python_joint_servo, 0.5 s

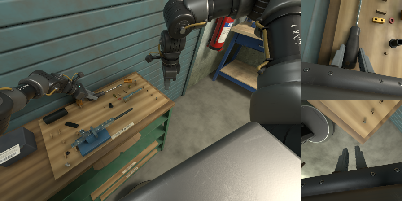R joints 122 41 -121 117 -71 17 98, 472 -298 192, 0 0 -100, 91 -42 0, 17. L joints 87 3 -132 38 -18 43 -99, 729 47 35, 11 -55 -83, -98 -19 0, 33. Torso joints 753. Base. Head -27 50. Camera 119 -35 594, 57 -29 -77, -45 -89 0
right.servo_j([2.132, 0.708, -2.110, 2.048, -1.242, 0.300, 1.708])
right.gripper.move(0.017)
left.servo_j([1.521, 0.048, -2.307, 0.664, -0.320, 0.749, -1.733])
left.gripper.move(0.033)
torso.move(0.753)
base.move(0.000, 0.000, 0.000)
head.move(-0.469, 0.871)

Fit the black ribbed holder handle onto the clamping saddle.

right.gripper.move(0.016)
left.servo_j([1.518, 0.046, -2.306, 0.663, -0.319, 0.746, -1.732])
left.gripper.move(0.048)
